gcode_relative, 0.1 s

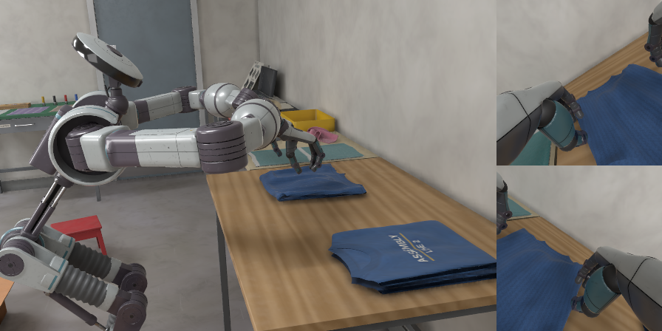R 792 -120 117, 14 1 -99, 99 0 14, 29, tips 21 33 153, 30 82 154, 6 83 154. L 789 129 115, 14 0 -99, -99 0 -14, 28, tips 21 -34 153, 30 -82 154, 6 -83 154. Base. Camera 292 -1666 608, 18 94 -28, 98 -20 -5

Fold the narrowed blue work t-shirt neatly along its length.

T1 G91 G1 X16.2 Y-2.3 Z0.5 A0.0 B1.6 C0.0 S29.0
T2 G91 G1 X16.1 Y4.1 Z0.7 A0.2 B1.5 C0.0 S28.4
